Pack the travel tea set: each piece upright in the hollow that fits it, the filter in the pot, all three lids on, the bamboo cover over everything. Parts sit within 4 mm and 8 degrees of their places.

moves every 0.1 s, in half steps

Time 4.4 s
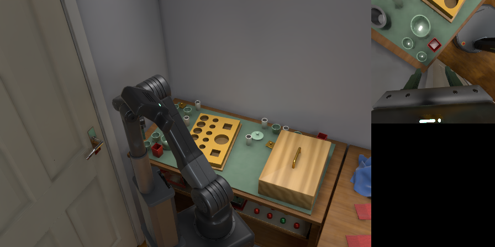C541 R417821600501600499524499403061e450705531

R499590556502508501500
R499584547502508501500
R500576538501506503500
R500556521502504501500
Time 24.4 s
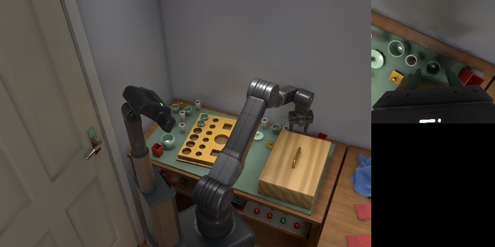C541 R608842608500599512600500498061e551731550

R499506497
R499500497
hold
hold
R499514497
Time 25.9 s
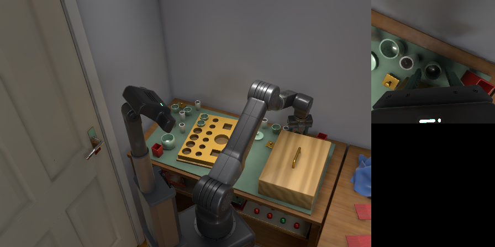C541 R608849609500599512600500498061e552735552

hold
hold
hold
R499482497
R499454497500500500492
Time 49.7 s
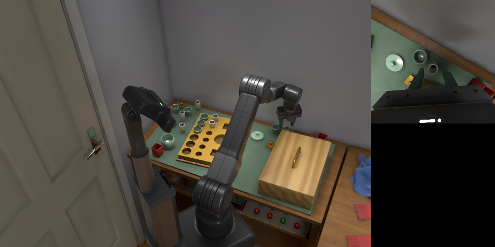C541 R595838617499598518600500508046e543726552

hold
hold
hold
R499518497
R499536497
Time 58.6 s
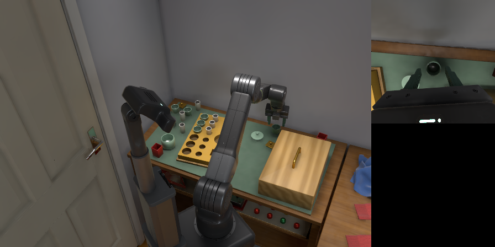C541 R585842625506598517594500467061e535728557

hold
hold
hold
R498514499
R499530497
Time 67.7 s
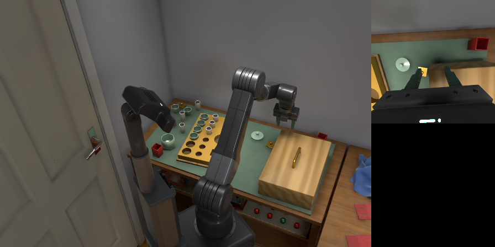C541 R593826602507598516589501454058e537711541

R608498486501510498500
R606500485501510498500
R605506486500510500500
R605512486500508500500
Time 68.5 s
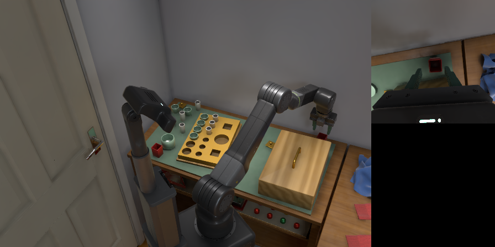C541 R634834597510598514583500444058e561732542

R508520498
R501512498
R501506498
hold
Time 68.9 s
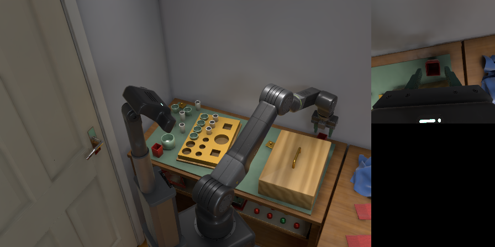C541 R635838597510598515583500444058e562734543

hold
R498498499
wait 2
R499514497
R497528496
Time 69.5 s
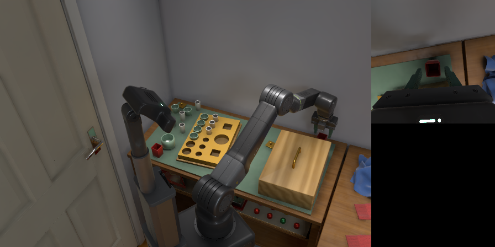C541 R635840597510598515583500444058e562735543

R497534496
R498528499
R498520499
R499512497
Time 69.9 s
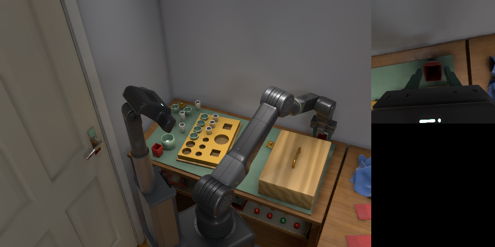C541 R635846597510598515583500444058e564738545

hold
hold
hold
R498498499502502501476
hold
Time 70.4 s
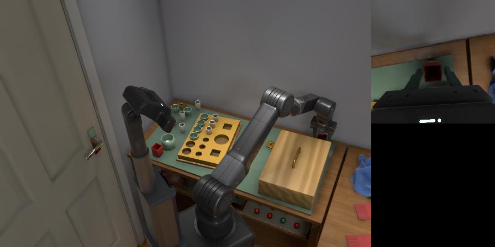C541 R635846597510598515583500444058e564739545

R499498497500500500500
hold
hold
hold
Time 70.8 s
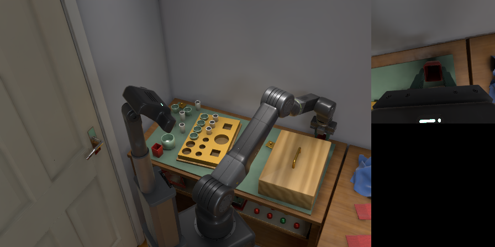C541 R635846597510598515582500443041e564739545

R501482498
R501454498500500500492
R496422498
R491400500
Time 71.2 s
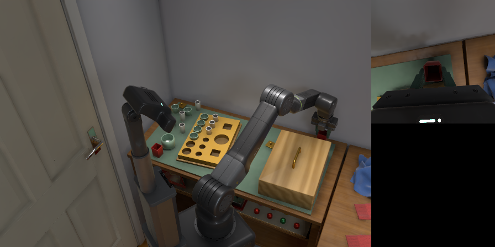C541 R635837597510598515582500443041e562734543

R474398506500498500500
R447410514500496500500
R421432521500496500500
R404454525500496500500
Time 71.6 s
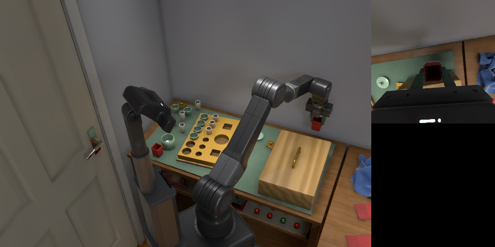C541 R627820600510598515583500445041e552720540

R395474530499494502500
R393488530499494502500
R393496530500494500500
R393498529500494500500
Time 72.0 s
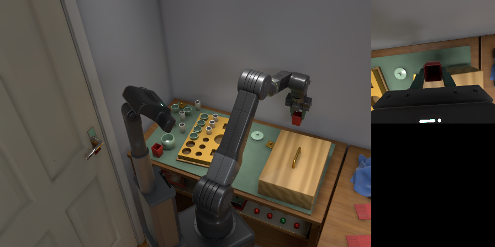C541 R602815608509598515586500449041e539712541

R392498528500494500500
R391498530502494501500
R391496530502494501500
R393498529500494500500
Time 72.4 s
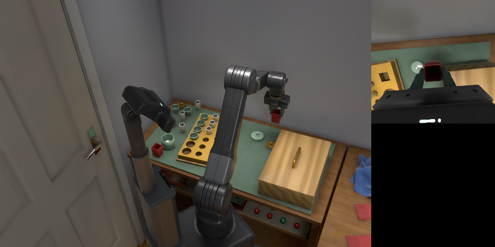C541 R579815615509598516588500452041e527707543

R393498529500494500500
R391498530499494502500
R391498530499494502500
R393498529500494500500
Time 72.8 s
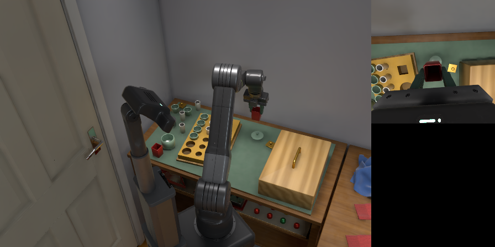C541 R558815621508598515590499456041e515705545

R393500529502496501500
R392504528502496501500
R399514527500494500500
R410524524500494500500
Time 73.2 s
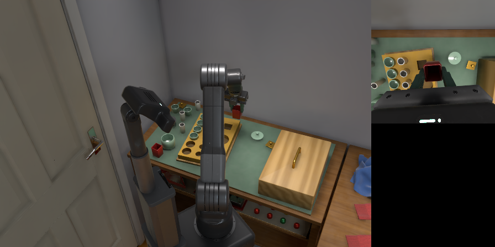C541 R535816628508598516591499459041e504706548

R433530518
R463528510502498501500
R486520501
R495512497
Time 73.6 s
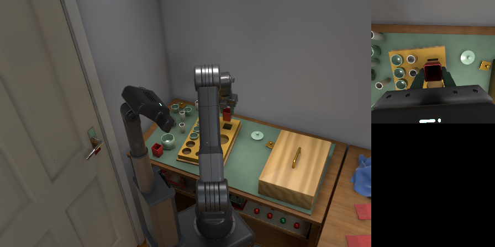C541 R523823632507598516592499461041e499709551

R498506499
hold
hold
hold
R499518497
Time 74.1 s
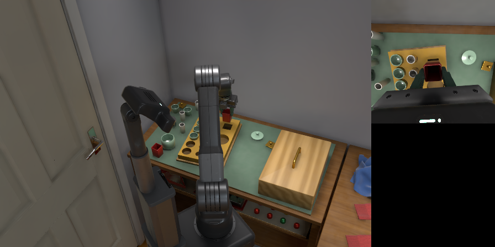C541 R523824632507598517592500461041e499709552

R499538497
R499548497
R499544497
R501534498
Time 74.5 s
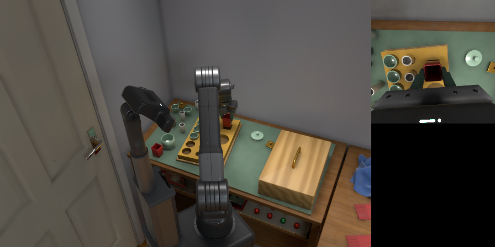C541 R523832632507598516592500461041e499714556

R500526496
R499526497
R499528497
R501522498
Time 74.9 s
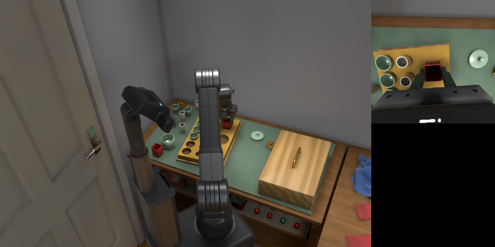C541 R523840632507598516592500461041e499717559

R501512498
R499504497
hold
hold
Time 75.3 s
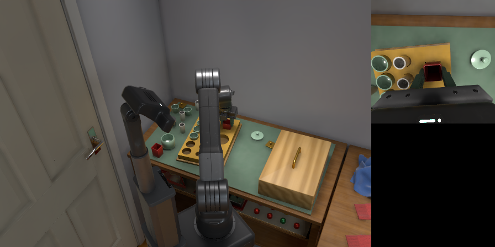C541 R523842632507598517592500461041e499718560

hold
R501498498500500500520
hold
hold
R499498497
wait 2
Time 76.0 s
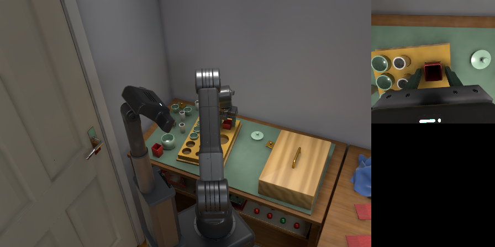C541 R523842632507598516592500461061e500718560

R498484499
R498458499
R493438510497498501500
R480434528494496503500
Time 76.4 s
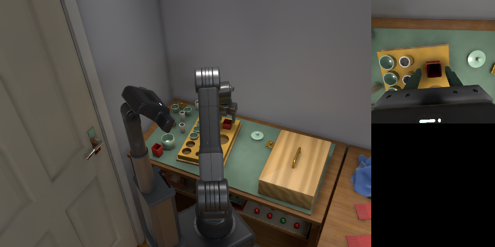C541 R522834633507598516592500462061e499715557

R466448550488494505500
R453470570485490506500
R450492575484490505500
R455506571485490506500
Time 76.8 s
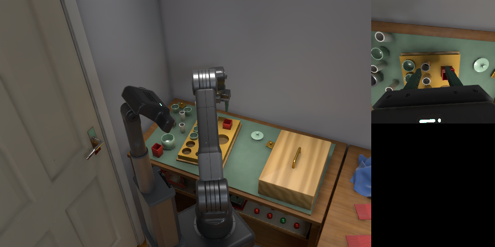C541 R513828647503600506595499468061e496724564

R465512552490492506500
R480514528495496502500
R492512511497498501500
R495510504
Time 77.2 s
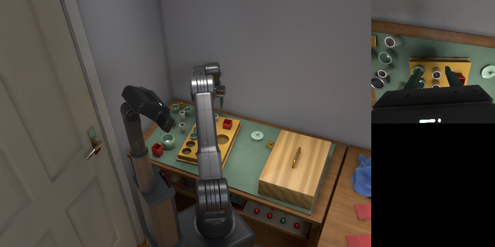C541 R508831655500600500596500471061e494735571

R497506501
hold
hold
hold
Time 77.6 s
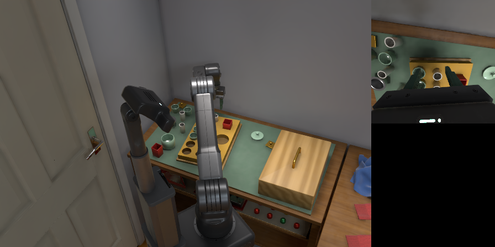C541 R508832655500600500596500472061e494736571

B498503500
B492512500
B483524500
R496500500 B475536500
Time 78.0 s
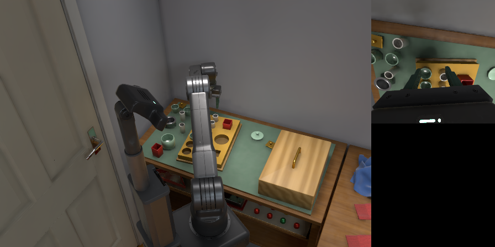C541 R501832659500600500596500471061e488736574

B470543499
B468547499
B468546500
B471541500
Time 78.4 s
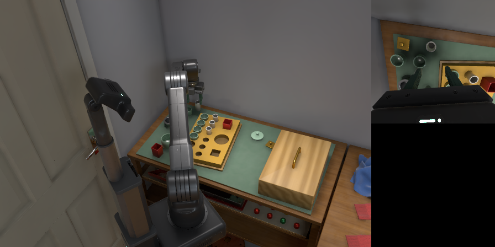C541 R479832670500600500596500471061e467736585

B477532500
B485521500
B494509500
hold
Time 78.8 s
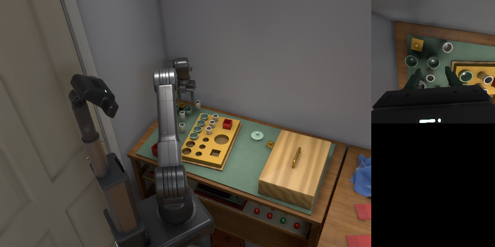C541 R470832674500600500596500471061e456736590

hold
R501526498 B499501500
R499550497
R497550496
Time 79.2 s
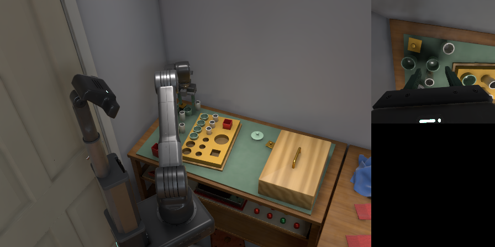C541 R471839674500600500596500471061e456739591

R500530496
R502518496
R501510498
hold
